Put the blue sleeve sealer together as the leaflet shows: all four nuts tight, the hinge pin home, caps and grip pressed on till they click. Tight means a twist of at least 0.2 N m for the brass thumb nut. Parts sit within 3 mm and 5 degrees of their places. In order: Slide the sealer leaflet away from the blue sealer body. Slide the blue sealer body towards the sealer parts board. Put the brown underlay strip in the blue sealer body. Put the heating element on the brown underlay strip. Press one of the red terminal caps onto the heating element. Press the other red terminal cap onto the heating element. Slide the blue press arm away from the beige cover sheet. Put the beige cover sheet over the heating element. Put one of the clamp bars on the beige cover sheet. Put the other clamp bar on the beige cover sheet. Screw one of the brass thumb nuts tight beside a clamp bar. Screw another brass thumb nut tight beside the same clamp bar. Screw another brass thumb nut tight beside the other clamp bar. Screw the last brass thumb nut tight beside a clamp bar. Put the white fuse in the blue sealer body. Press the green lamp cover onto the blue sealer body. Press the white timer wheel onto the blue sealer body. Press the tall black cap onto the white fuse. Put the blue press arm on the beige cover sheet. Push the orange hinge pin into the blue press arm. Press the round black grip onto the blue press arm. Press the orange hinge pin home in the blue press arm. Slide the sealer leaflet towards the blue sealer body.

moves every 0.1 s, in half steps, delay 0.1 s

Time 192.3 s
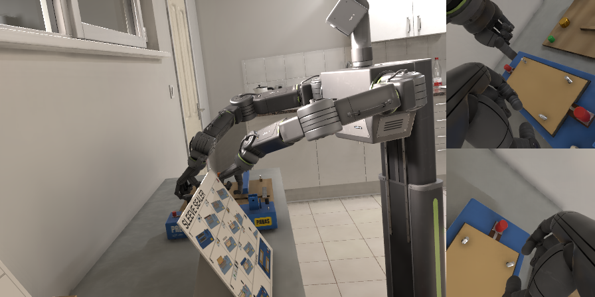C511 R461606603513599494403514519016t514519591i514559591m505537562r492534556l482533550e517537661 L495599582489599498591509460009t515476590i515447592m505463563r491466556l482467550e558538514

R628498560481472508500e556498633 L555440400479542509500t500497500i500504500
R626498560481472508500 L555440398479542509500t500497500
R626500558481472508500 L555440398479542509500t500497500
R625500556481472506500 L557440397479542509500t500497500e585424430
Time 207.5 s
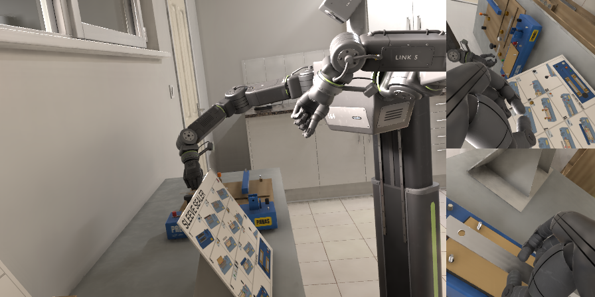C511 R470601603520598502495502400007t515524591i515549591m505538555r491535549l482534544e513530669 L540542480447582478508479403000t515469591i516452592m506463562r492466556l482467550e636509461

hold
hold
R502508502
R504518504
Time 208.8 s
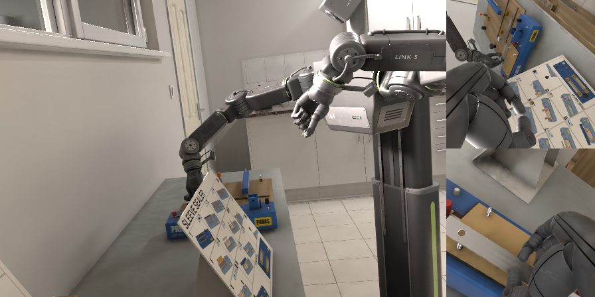C511 R471610604520598501495502400007t515524591i515549591m505538555r491535549l482534544e513534667 L540542481447582478508479403000t515469591i516452592m506463562r492466556l482467550e636509461

R502504500514500500500
R502506498520500500500
R500506496524500499500
R500508496528500499500
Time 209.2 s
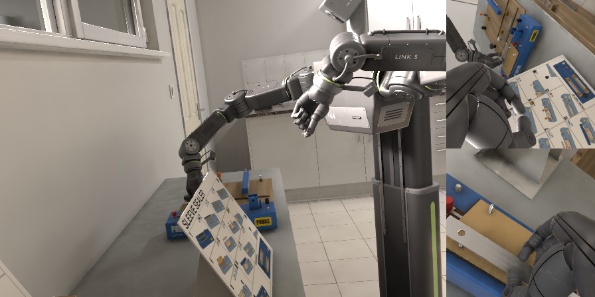C511 R471611604520598508495509400007t515524591i515549591m505538555r491535549l482534544e512534666 L540542481447582478508479403000t515469591i516452592m506463562r492466556l482467550e636509461

R502510496528500501500
R502508496526500501500e482484462
R502506498520500500500
R502502498514500500500
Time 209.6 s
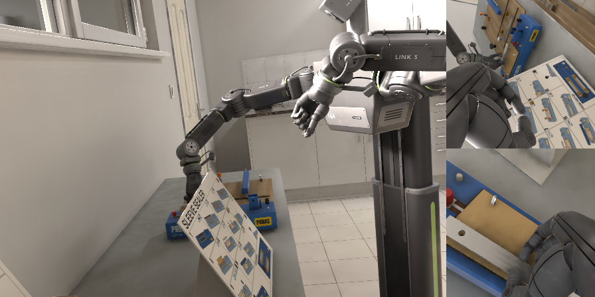C511 R471613603520595523495525403006t515524591i515549591m505538555r491535549l482534544e510532660 L540542480447582478508479403000t515469591i516452592m506463562r492466556l482467550e636509461

hold
hold
hold
hold
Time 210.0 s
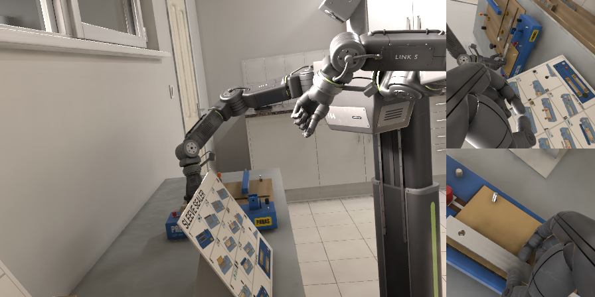C511 R471613603520594529495531405006t515524591i515549591m505538555r491535549l482534544e509530658 L540542480447582478508479403000t515469591i516452592m506463562r492466556l482467550e636509461

R502500502
R502500502500500498500
R502502502t501506497
R502504502
R502504502
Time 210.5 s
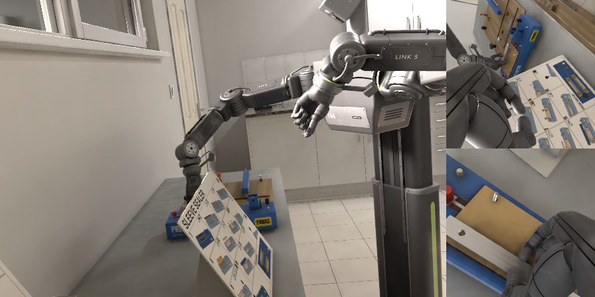C511 R471613603521593529495531405006t515525591i515549591m505538555r491535549l482534544e508530657 L540542480447582478508479403000t515469591i516452592m506463562r492466556l482467550e636509461

R502506502
R502506502
R502508502
R502508500
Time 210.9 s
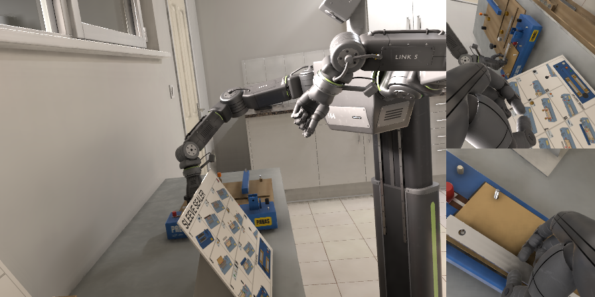C511 R471615603521593529495531405006t515525591i515549592m505538555r491535549l482534544e508531657 L540542480447582478508479403000t515469591i516452592m506463562r492466556l482467550e636509461

R502508500
hold
hold
hold
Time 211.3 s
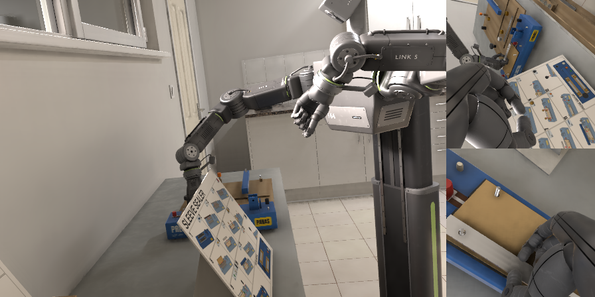C511 R471616603521593529495531405006t515525591i515549592m505538555r491535549l482534544e508532657 L540542480447582478508479403000t515469591i516452592m506463562r492466556l482467550e636509461

Rt500504498i500498499
Rt500501499i500499500
Rt500499500i500501500
Rt500498500i500501500
Rt500497500i500502500
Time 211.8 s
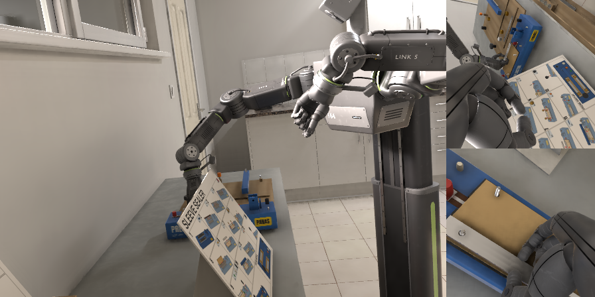C511 R471616603521593529495531405007t515524591i515550592m505538555r491535549l482534544e508532657 L540542480447582478508479403000t515469591i516452592m506463562r492466556l482467550e636509461

Rt500497500i500503500
Rt500496500i499506500m500500501r500500501l500500501
Rt499499500m500499504r500500502l500499503
Rm500499506r500500503
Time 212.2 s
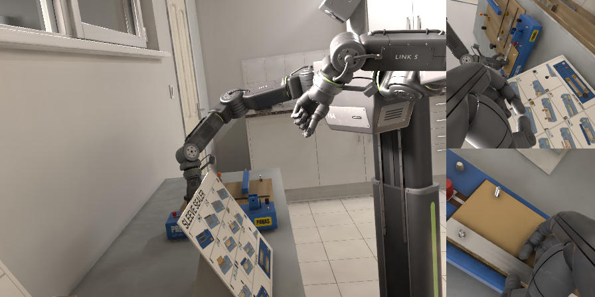C511 R471616603521593529495531405014t515520591i515555592m505538555r491535550l482534545e508532657 L540542480447582478508479403000t515469591i516452592m506463562r492466556l482467550e636509461

Rm500499506r500500503l501499503
Ri500501500m500500504l501500503
Rt500501499r500500502l501499502
Rl500500502
R500498502i500501500r500500501
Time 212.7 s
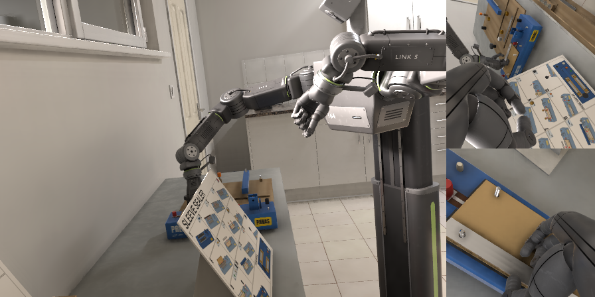C511 R471616603521593529495531405013t514521591i514557592m505536562r491535554l482533549e508532657 L540542480447582478508479403000t515469591i516452592m506463562r492466556l482467550e636509461

R500496502r500500501
R502488502
R502482500r500499501
R502472502
R502470502i500499500
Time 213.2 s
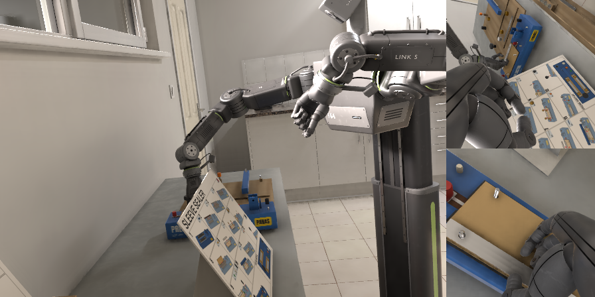C511 R471615603521593529495531405013t514521590i514558592m505537562r491535555l482533550e508531657 L540542480447582478508479403000t515469591i516452592m506463562r492466556l482467550e636509461

R502476502
hold
hold
R502498500
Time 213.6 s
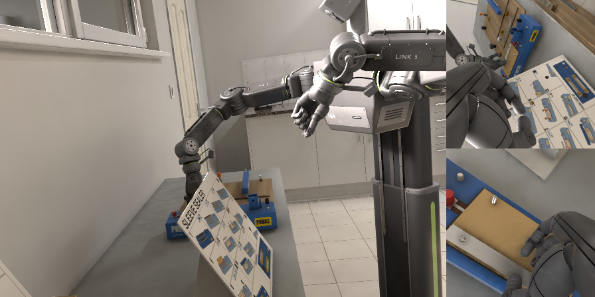C511 R471611603521593529495531405013t514521590i514557592m505537562r491534555l482533550e509530658 L540542480447582478508479403000t515469591i516452592m506463562r492466556l482467550e636509461

hold
R502498502
R505498506498504500500
R507498511498512502500
R512498517496520504500
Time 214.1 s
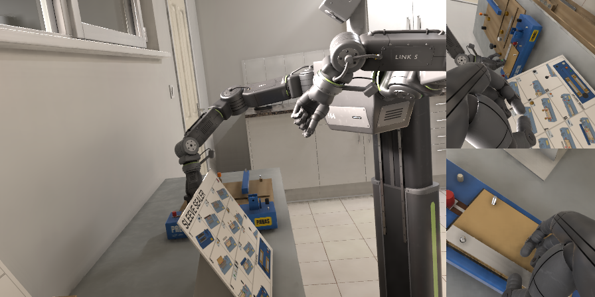C511 R471611604521594528494530405013t514521590i514557592m505537562r491534555l482533550e509530659 L540542480447582478508479403000t515469591i516452592m506463562r492466556l482467550e636509461

R515498524497530506500t500498500i500503500
R518498530497536506500e519482546
R520498536497542506500t500498500
R522498538495544507500
